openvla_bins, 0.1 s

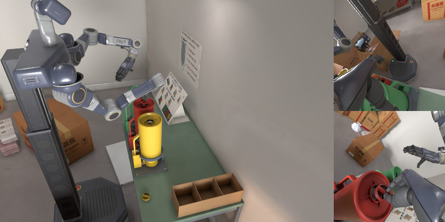R -136 -77 1455, 4 64 77, -77 -47 43, 0, tips 17 42 124, 17 57 125, 7 45 63, -10 43 56, -22 42 51. L -294 -244 1620, -8 79 61, 51 -49 70, 96, tips 15 36 106, 21 -130 107, 4 -131 108, -13 -131 105, -31 -125 84. Base. Camera 1779, 2 -82 -57

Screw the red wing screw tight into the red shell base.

127 129 128 128 128 128 0 128 128 128 128 128 128 128 128 128 128 128 128 128 128 128 128 128 128 128 128 128 255 128 128 128 128 128 128 128 128 128 128 128 128 128 128 128 128 128 128
